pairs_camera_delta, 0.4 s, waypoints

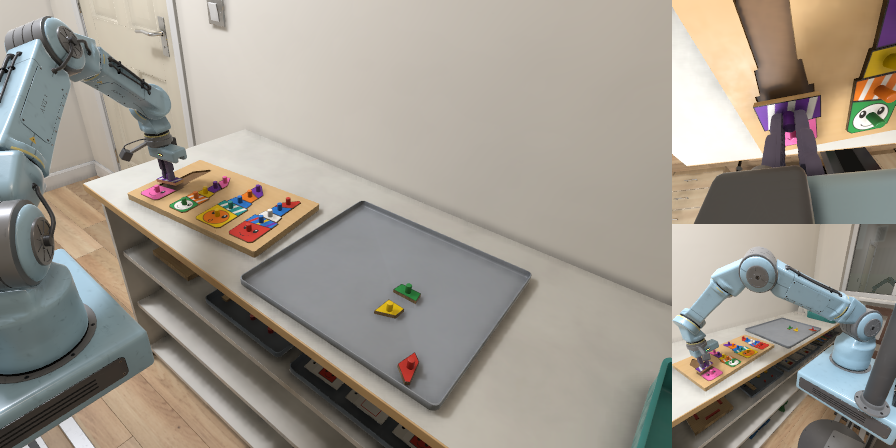R -464 -137 1229, 3 85 52, 84 26 -47, 11. Base. Camera 637, 4 -83 -55

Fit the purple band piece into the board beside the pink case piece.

position x=+1 y=+6 z=+4 grip=-11 | base forward=+0 left=+0 turn_left=+0.0
